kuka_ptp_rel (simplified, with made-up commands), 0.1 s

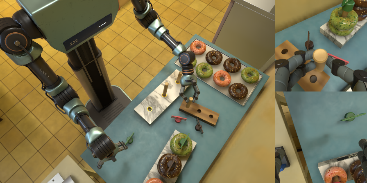R joints 16 -2 92 -2 -108 -90, 499 -228 228, 0 0 -100, 0 100 0, 126, tips 0 -75 146, 12 74 147, -12 74 147. L joints -6 22 89 56 -44 42, 528 283 170, 64 -38 -67, -52 -85 0, 14, tips 0 15 145, 12 -15 146, -12 -16 146. Torso joints 945. Base. Camera 694 -202 1190, -35 26 -90, 65 76 -3

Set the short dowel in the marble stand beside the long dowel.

L: PTP_REL {A1 -3.12, A2 -0.45, A3 4.14, A4 -1.15, A5 -0.65, A6 0.01}
L: GRIP(0.0)
